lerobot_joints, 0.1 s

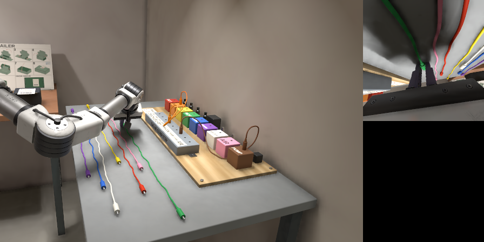R joints 29 66 -85 102 -85 69 135, 646 328 16, -24 60 -76, -93 -37 0, 11. Torso joints 625. Base. Camera 839 -816 443, 4 94 -33, 100 -2 6
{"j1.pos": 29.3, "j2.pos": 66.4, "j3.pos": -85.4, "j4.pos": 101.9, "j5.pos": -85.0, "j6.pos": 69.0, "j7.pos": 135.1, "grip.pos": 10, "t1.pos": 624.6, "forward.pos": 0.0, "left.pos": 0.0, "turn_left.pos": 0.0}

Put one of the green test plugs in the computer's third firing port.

{"j1.pos": 29.2, "j2.pos": 66.4, "j3.pos": -85.4, "j4.pos": 101.9, "j5.pos": -85.2, "j6.pos": 68.9, "j7.pos": 135.1, "grip.pos": 0, "t1.pos": 624.5, "forward.pos": 0.0, "left.pos": 0.0, "turn_left.pos": 0.0}
